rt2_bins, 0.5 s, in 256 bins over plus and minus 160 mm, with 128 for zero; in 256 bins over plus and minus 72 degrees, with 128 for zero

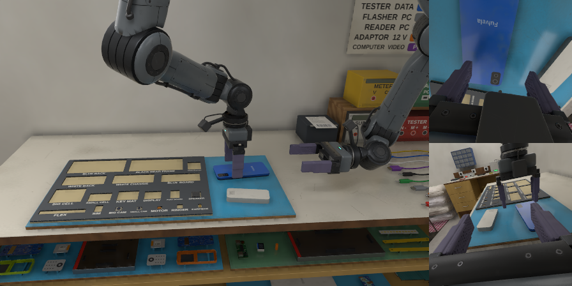R 121 -113 97, 37 93 0, 93 -37 0, 94. L 235 26 52, 0 -1 -100, -95 30 0, 90. Base. Camera -499 472 499, 81 -42 -40, -46 -89 1

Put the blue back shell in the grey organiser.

0 128 128 128 128 128 128 0 143 105 130 128 128 130 10 128 128 128
